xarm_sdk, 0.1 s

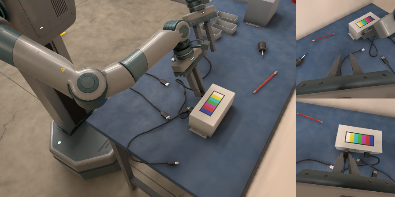R 698 106 47, 42 -4 -91, -10 -100 0, 19. L 656 286 101, 49 -29 -82, -51 -86 0, 34. Camera 878 -471 730, -38 51 -77, 85 52 -8
right.set_servo_cartesian([697.8, 106.0, 47.5, -179.7, -24.9, -5.8])
right.set_gripper_position(125)
left.set_servo_cartesian([655.9, 285.7, 101.1, 179.8, -35.0, -30.5])
left.set_gripper_position(224)

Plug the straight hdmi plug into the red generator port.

right.set_servo_cartesian([702.4, 105.6, 47.8, -179.6, -25.0, -5.8])
right.set_gripper_position(0)
left.set_servo_cartesian([655.9, 285.8, 101.0, 179.8, -35.0, -30.5])
